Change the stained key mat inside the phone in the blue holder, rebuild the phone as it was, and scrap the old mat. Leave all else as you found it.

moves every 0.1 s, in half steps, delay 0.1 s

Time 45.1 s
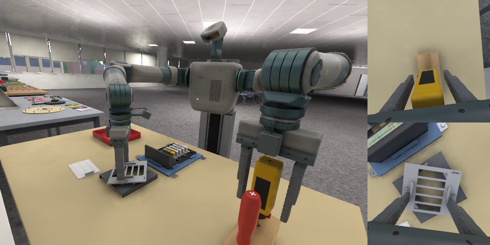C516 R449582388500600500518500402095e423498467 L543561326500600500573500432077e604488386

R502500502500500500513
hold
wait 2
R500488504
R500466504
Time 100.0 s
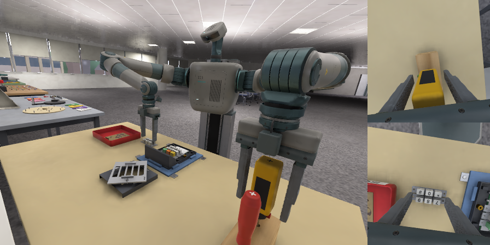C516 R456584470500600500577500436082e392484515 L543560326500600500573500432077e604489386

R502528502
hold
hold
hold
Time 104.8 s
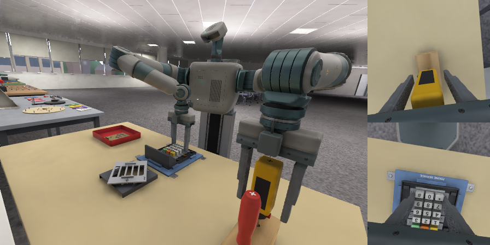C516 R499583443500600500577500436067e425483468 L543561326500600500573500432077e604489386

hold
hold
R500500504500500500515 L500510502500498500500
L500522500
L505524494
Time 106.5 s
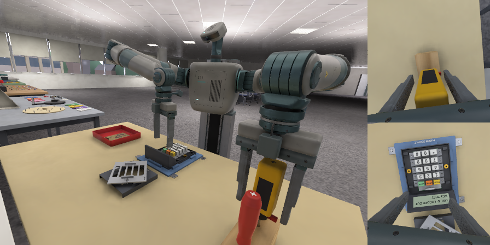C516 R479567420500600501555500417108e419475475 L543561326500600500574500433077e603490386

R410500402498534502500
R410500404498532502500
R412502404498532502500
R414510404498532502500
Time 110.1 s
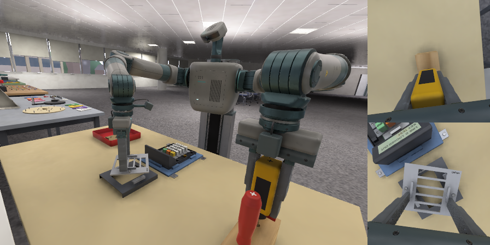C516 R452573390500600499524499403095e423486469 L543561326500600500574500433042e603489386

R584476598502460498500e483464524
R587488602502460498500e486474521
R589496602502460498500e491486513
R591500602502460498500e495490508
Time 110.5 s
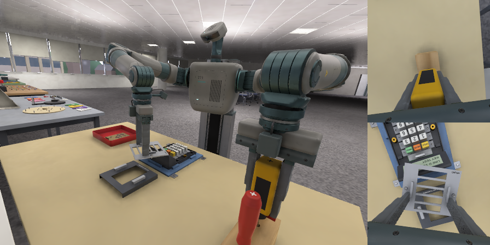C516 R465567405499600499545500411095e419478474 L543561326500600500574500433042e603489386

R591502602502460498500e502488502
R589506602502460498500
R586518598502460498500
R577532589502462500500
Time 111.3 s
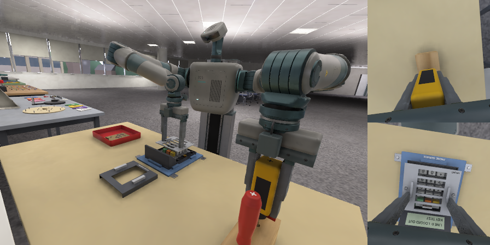C516 R490574433499600500577501436095e421478472 L543561326500600500574500433042e603489386

hold
hold
hold
R500500504
R500502504
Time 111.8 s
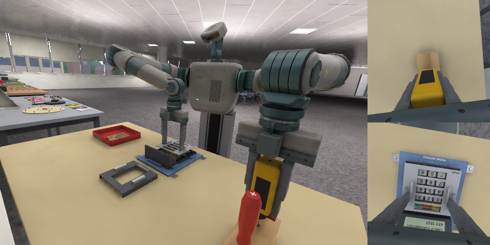C516 R491577433500600500577500436095e421480472 L543561326500600500574500433042e603489386

R500504504
R500506502
R500508502
R500508502
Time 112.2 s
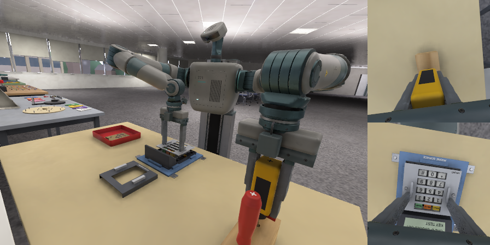C516 R491578433500600500577500436095e421480472 L543561326500600500574500433042e603489386

hold
hold
hold
R498502502
R498508502
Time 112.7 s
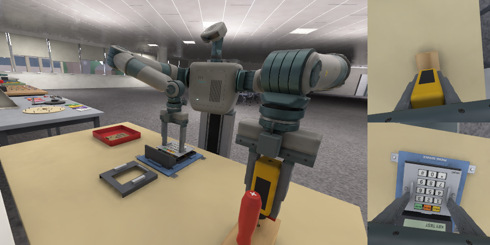C516 R491579433500600500577500436095e421481471 L543561326500600500574500433042e603489386

R498510502
R500510502
R500508502
R500508502
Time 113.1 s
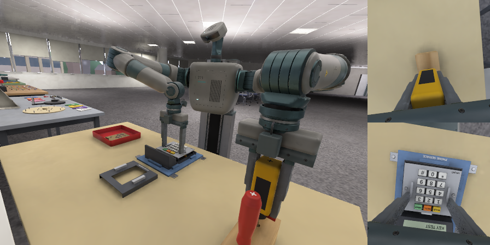C516 R491581433500600500577500436095e421483471 L543561326500600500574500433042e603489386

hold
hold
hold
R500502504
R500504504e504500496
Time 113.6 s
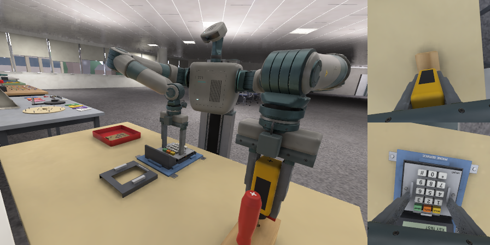C516 R491582433500600500577500436095e421483471 L543561326500600500574500433042e603489386

hold
R500502502
hold
hold
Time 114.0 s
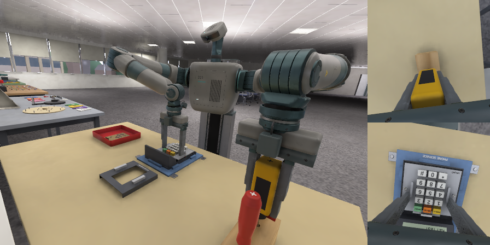C516 R491583433500600500577500436095e422483470 L543561326500600500574500433042e603489386

R498500502500500500513 L500476504
L500456504
L498432504
R500496504 L498420504
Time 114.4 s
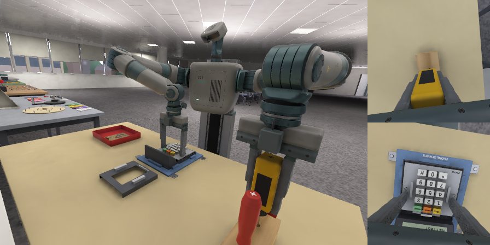C516 R491583433500600500577500436108e422483470 L543558326500600501574500433042e603488386

R500478504 L498416504
R498456500498500500504 L498414504
R485432486 L497406510e477454508
R471422469500500500506 L492400521
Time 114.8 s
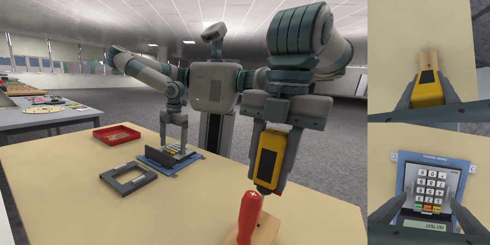C516 R490579432500600500577500436112e421481471 L542544326500600500574500433042e602483387

R452432444 L474420555
R436452425500500500505 L454452592
R423474411e494506503 L441484616e517484506
R420488405500500500505e500514496 L436500626e512488503
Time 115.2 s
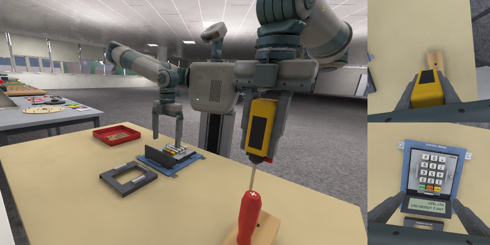C516 R482568422500600500577500436123e420476474 L538533335500600499574500433042e603475389

R418494403 L436506630e502490502
R420498405 L435508632e492494501
R418502405 L435510632e482494500
R420508405 L433510632e470496499
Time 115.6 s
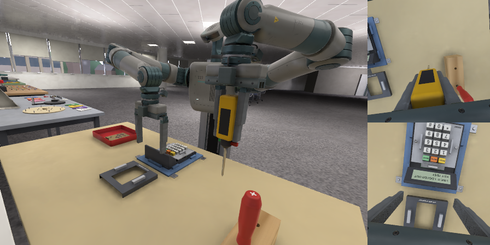C516 R468567406501600501577500437128e420479473 L527534356500600499574499433042e606473389

R425524411 L433510632e464494500
R434540422 L433510632e456492501
R455552449 L435510632e447490502
R479552476 L435508632e437488503
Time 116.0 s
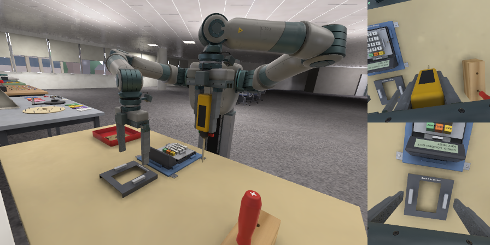C516 R456572391501600501577500437128e424485468 L516536378500600500574499433042e601471390

R494536495 L435508632
L435510632
R502504502 L436510630
L436510630
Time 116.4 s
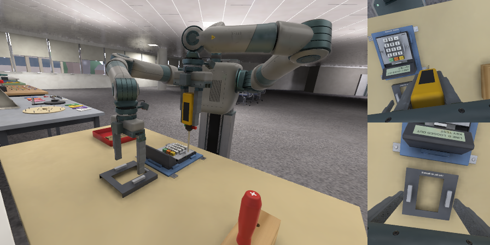C516 R454578389500600501577500437128e425490466 L505538399500600500574500433042e591468390

L434510628e408488518
L436510628
L436510628
L438512630
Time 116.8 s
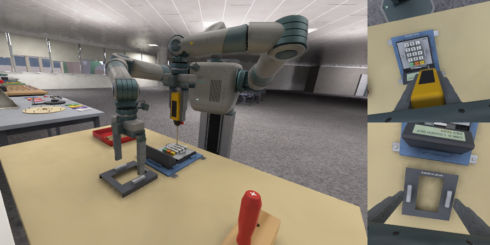C516 R454578389500600500577500436128e425490466 L494541421500600500574500433042e576466393

L438518626
L443526619e399504537
L458538586e423514528
L476546552e452522513
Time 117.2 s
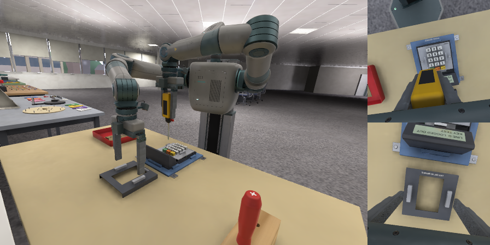C516 R454578389500600500577500436128e425490466 L483545441501600500574499433042e558465399

L494536519
hold
hold
hold
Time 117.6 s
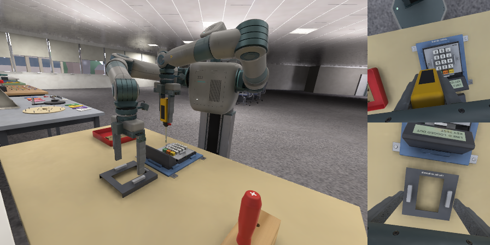C516 R454578389500600500577500436128e425490466 L481550446500600500574500433042e552467401

hold
hold
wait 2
L504498498
R504496500
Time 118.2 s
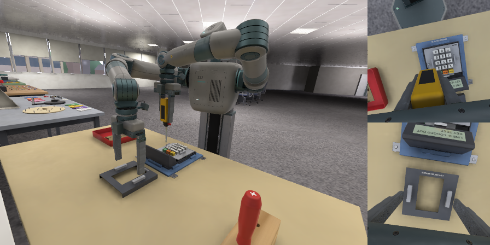C516 R454578389500600500577500436128e425490466 L481550446500600500574500433042e552467401

hold
hold
R502498502 L502496500
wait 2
L502504502
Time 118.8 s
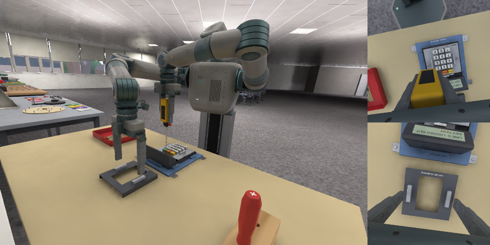C516 R454578389500600500577500436128e425490466 L482551445500600500574500433042e552468401

L502512504
L502518504
L502520502
L502520502
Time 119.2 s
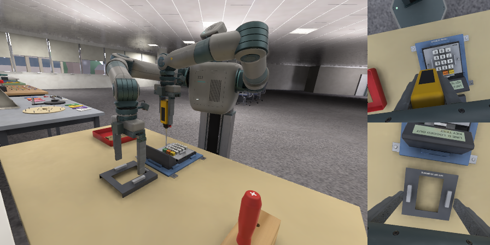C516 R454578389500600500577500436128e425490466 L482553445500600500574500433042e552469401

L504518502
L502518500
L502518500
hold
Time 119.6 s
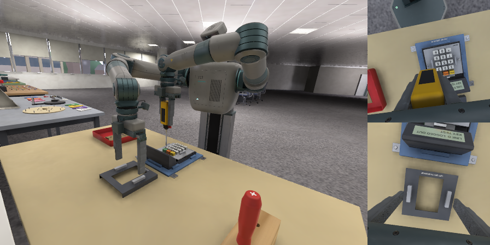C516 R455578389500600500577500436128e425490466 L482554446500600500574500433042e551470400

hold
hold
hold
hold
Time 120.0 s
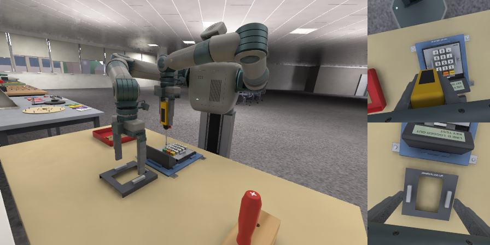C516 R454578389500600500577500436128e425490466 L482554445500600501574500433042e551470400

hold
hold
hold
hold
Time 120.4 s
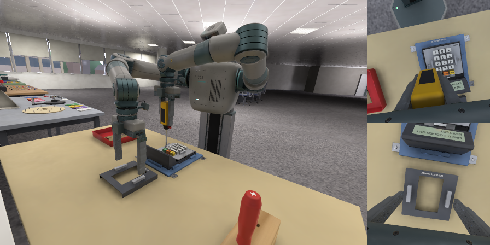C516 R454578389500600500577500436128e425490466 L482554445500600500574500433042e551470400

hold
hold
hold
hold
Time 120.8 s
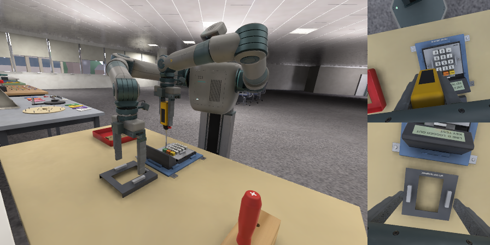C516 R454578389500600500577500436128e425490466 L482554445500600500574500433042e551470400

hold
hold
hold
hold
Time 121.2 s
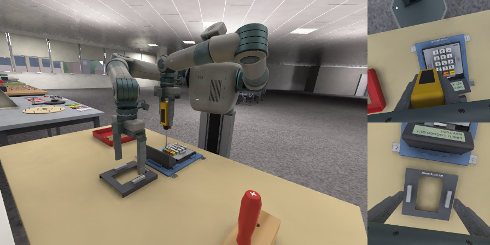C516 R454578389500600500577500436128e425490466 L482555445500600501574500433042e551470400

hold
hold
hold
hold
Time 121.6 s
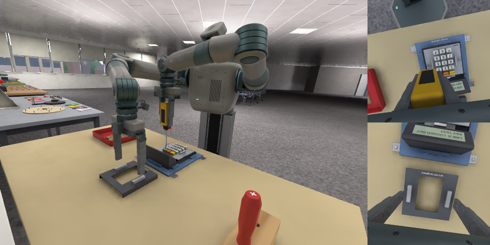C516 R454578389500600500577500436128e425490466 L482555445500600500574500433042e551470400

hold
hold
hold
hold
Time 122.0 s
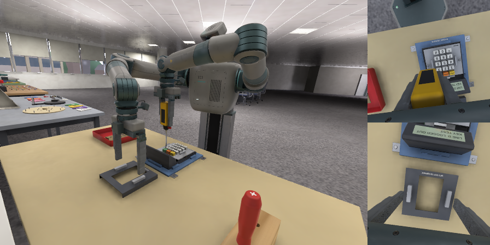C516 R454578389500600500577500436128e425490466 L482555445501600500575500434042e551470401

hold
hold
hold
R502506500 L504502500
